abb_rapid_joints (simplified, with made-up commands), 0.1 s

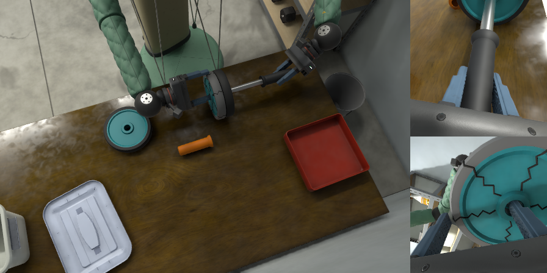R joints -15 5 13 103 97 -86 144, 515 -199 123, 26 97 -3, 55 -17 -82, 85. L joints 18 34 -46 96 -92 56 -95, 619 40 76, -4 -83 -56, -90 27 -34, 34. Torso joints 901. Base. Camera 891 -505 1039, -24 20 -95, 59 81 2
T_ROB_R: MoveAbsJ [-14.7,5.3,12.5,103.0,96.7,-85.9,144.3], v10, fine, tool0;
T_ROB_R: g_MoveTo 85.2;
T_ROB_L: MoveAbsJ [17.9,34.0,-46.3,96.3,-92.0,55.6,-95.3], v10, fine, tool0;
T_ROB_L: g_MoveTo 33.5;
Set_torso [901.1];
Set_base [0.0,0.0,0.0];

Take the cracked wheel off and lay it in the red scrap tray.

T_ROB_R: MoveAbsJ [-15.0,3.9,13.1,102.6,97.4,-84.9,143.5], v60, fine, tool0;
T_ROB_R: g_MoveTo 77.2;
T_ROB_L: MoveAbsJ [18.0,33.9,-46.5,96.2,-92.2,55.7,-95.2], v10, fine, tool0;
T_ROB_L: g_MoveTo 23.7;
Set_base [0.1,-0.2,0.0];
